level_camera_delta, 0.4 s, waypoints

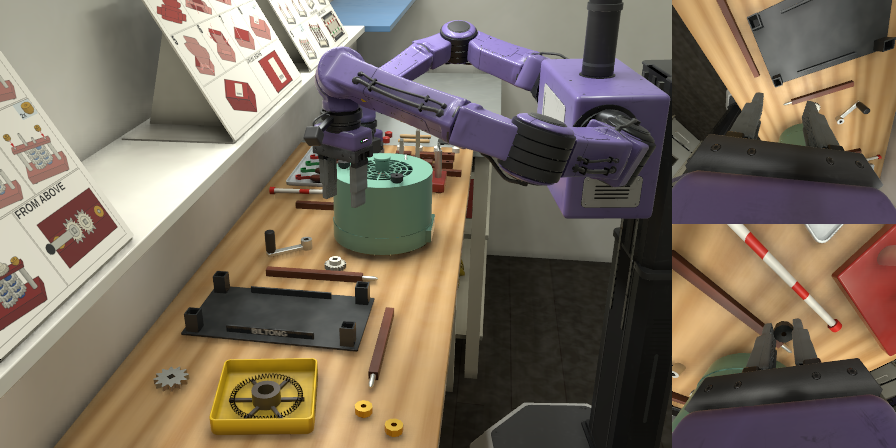R 47 641 1677, 0 100 0, 72 0 69, 26. L -2 472 1168, 0 100 0, -75 0 66, 55. Base. Camera 704, -1 41 91, 100 3 0

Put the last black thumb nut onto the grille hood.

R518453480500390500474 L500500500 B500500500
